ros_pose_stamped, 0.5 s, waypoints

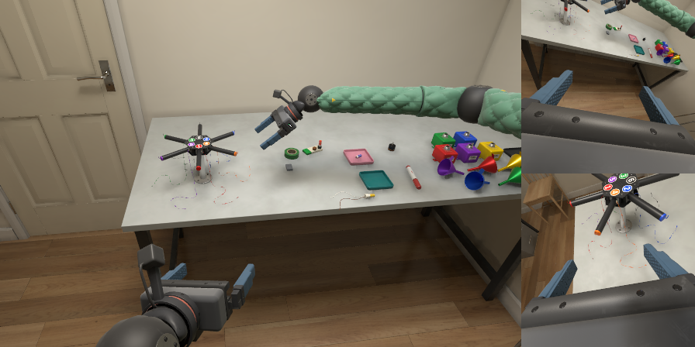R 981 -194 996, 46 64 -61, 79 -61 -4, 110. L 590 341 1128, 40 -81 -44, -82 -53 22, 110. Camera 305 541 1582, 54 -59 -60, -73 -68 1
right_pose: {position: {x: 0.9805, y: -0.1945, z: 0.9962}, orientation: {x: -0.810, y: -0.387, z: -0.387, w: 0.210}}
right_gripper: {position: 0.1100}
left_pose: {position: {x: 0.5900, y: 0.3407, z: 1.1275}, orientation: {x: 0.769, y: -0.355, z: 0.414, w: 0.332}}
left_gripper: {position: 0.1100}

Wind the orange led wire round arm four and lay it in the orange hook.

right_pose: {position: {x: 1.0078, y: -0.2326, z: 0.9769}, orientation: {x: -0.817, y: -0.380, z: -0.395, w: 0.181}}
left_pose: {position: {x: 0.5892, y: 0.3407, z: 1.1281}, orientation: {x: 0.769, y: -0.355, z: 0.414, w: 0.332}}
